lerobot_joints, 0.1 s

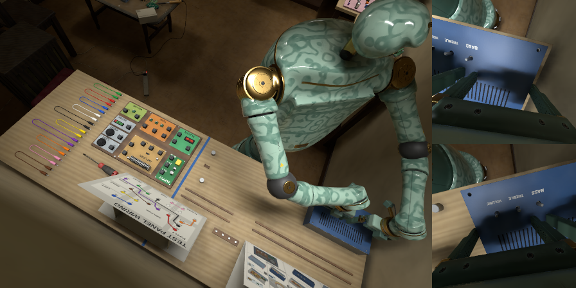R joints 65 -4 -94 72 87 -90 146, 403 94 84, 5 7 -100, 63 78 8, 110. L joints 52 30 -59 73 95 -105 29, 499 210 85, -9 -10 -99, 62 77 -13, 110. Torso joints 398. Base. Camera 464 -503 1034, -42 17 -89, 20 98 10
{"right_j1.pos": 65.1, "right_j2.pos": -3.8, "right_j3.pos": -93.8, "right_j4.pos": 72.4, "right_j5.pos": 86.8, "right_j6.pos": -90.3, "right_j7.pos": 145.7, "right_grip.pos": 100, "left_j1.pos": 52.3, "left_j2.pos": 29.7, "left_j3.pos": -58.8, "left_j4.pos": 73.4, "left_j5.pos": 94.6, "left_j6.pos": -105.2, "left_j7.pos": 28.8, "left_grip.pos": 100, "t1.pos": 397.6, "forward.pos": 0.0, "left.pos": 0.0, "turn_left.pos": 0.0}

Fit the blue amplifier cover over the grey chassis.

{"right_j1.pos": 65.1, "right_j2.pos": -4.3, "right_j3.pos": -93.6, "right_j4.pos": 71.7, "right_j5.pos": 86.2, "right_j6.pos": -89.7, "right_j7.pos": 145.3, "right_grip.pos": 100, "left_j1.pos": 52.2, "left_j2.pos": 29.5, "left_j3.pos": -58.7, "left_j4.pos": 73.6, "left_j5.pos": 96.0, "left_j6.pos": -105.3, "left_j7.pos": 28.8, "left_grip.pos": 100, "t1.pos": 397.7, "forward.pos": 0.0, "left.pos": 0.0, "turn_left.pos": 0.0}
